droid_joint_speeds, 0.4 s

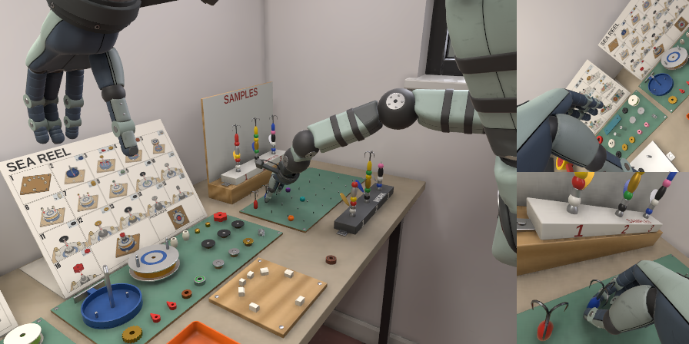R joints 94 -1 35 42 47 3 36, 723 -176 800, 37 21 -90, 50 -86 0, 2, tips 12 28 105, 13 49 105, 6 37 61, -8 34 54. L joints 162 16 -65 68 -70 -44 5, 435 504 1198, -1 0 -100, -100 0 1, 81, tips 13 10 103, 18 -89 104, 3 -89 105, -11 -90 102. Torso joints 669. Base. Camera 107 697 1294, 56 -75 -36, -81 -59 -3

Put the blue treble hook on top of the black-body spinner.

[0.12, 0.03, 0.03, 0.12, 0.05, -0.01, 0.01, 1.00, 0.002, 0.006, 0.000, 0.003, -0.004, 0.001, 0.000, 0.000, -0.006, 0.000, 0.000, -0.007, 0.00, 0.00, 0.00, 0.00, 0.00, 0.00, 0.00, 0.00, 0.000, 0.000, 0.000, 0.000, 0.000, 0.000, 0.000, 0.000, 0.000, 0.000, 0.000, 0.000, 0.000, 0.000, 0.000, 0.000]
